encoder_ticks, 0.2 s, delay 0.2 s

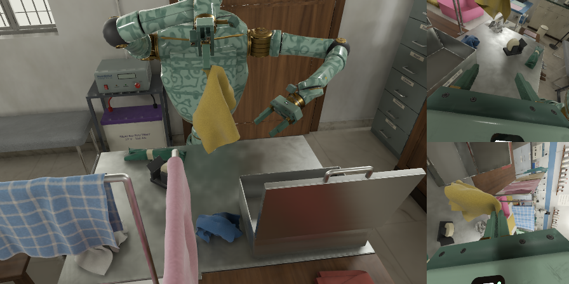R joints 125 9 -79 95 102 -120 31, 552 17 462, 82 0 -57, 57 1 82, 3. L joints 91 79 -94 120 137 -33 -45, 474 209 205, 38 -80 -47, -90 -43 0, 80. Torso joints 291. Base. Camera 1322 26 769, -81 0 -59, 2 100 -3
3466,2152,1148,3124,3206,684,2403,3,3080,2946,981,3416,3603,1678,1532,80,291,0,0,2048

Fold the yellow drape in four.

3466,2153,1148,3124,3205,684,2403,4,3054,2941,987,3431,3597,1747,1494,75,291,0,0,2048
